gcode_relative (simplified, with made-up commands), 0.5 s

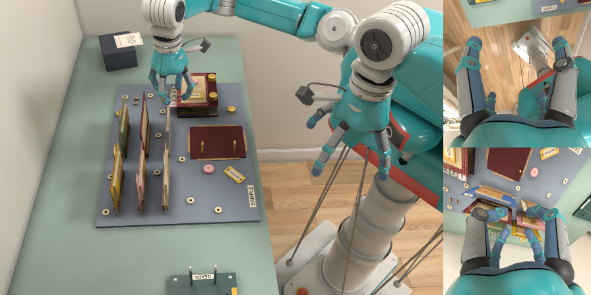R 398 -464 251, 1 5 -100, 88 47 3, 43, tips 0 -29 123, 28 0 123, 0 28 123, -28 0 123. L 353 -36 396, 0 0 -100, 0 -100 0, 126, tips 0 73 123, 73 0 123, 0 -73 123, -73 0 123. Base. Camera 804 143 883, -45 -48 -75, -75 66 3

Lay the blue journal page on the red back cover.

T1 G91 G1 X-10.7 Y-43.7 Z-45.2 A-1.8 B0.6 C-16.5 S43.8
